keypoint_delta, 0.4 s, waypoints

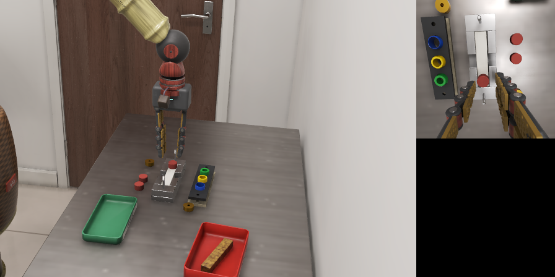R -64 656 1251, 0 100 0, -99 1 15, 34. Camera 747, 2 45 90, 100 -5 0

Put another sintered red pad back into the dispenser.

R452476483503500499494499500
